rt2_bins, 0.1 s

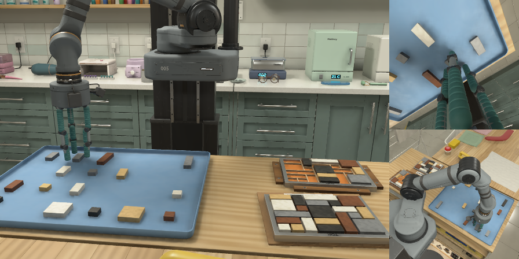R 368 -240 26, 0 0 -100, 6 -100 0, 45. Base. Camera 1324 215 406, -95 -12 -30, -12 99 0

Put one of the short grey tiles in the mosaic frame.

0 128 128 128 128 128 128 245 128 128 128
